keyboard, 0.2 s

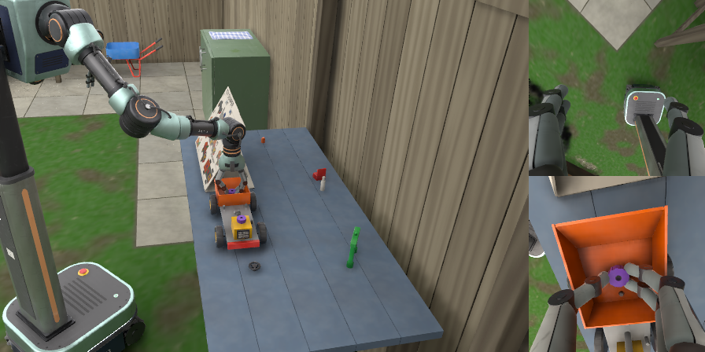R -81 897 1415, 0 100 0, 99 0 11, 18, tips 0 -17 145, 12 18 146, -12 17 146. L -726 788 2087, 0 100 0, 79 0 -61, 126, tips 0 75 145, 12 -74 147, -12 -74 147. Base. Camera 1778, 2 51 86, 100 -4 0

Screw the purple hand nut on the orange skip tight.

R> w1 e24 x15 thumb 0 -2 1 index 0 2 1 middle 0 2 1
